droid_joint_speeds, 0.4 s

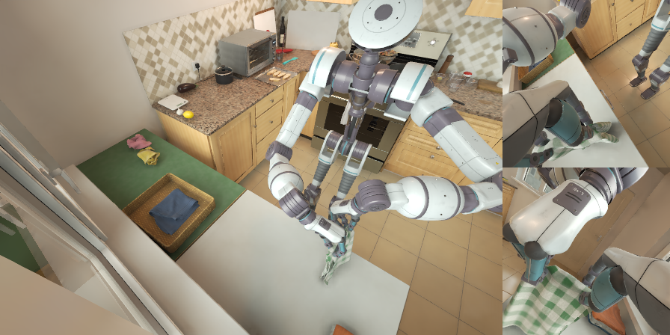R joints 57 5 -40 80 74 -72 -46, 685 225 1019, 0 35 -94, 0 94 35, 1, tips 22 43 154, 31 65 154, 5 64 156. L joints 75 56 -70 112 -94 80 143, 562 221 1017, 0 34 -94, 0 94 34, 0, tips 20 -40 154, 28 -60 154, 5 -62 155. Torso joints 549. Base. Camera 1164 235 1859, -54 -45 -71, -61 79 -4

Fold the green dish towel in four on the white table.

[-0.10, 0.10, 0.04, 0.03, 0.07, 0.01, -0.13, 1.00, 0.000, 0.000, 0.000, 0.000, 0.000, 0.000, 0.000, 0.000, 0.000, -0.01, -0.13, -0.11, -0.02, -0.13, -0.06, 0.12, 1.00, 0.000, 0.000, 0.000, 0.000, 0.000, 0.000, 0.000, 0.000, 0.000, -0.001, 0.000, 0.000, 0.000]
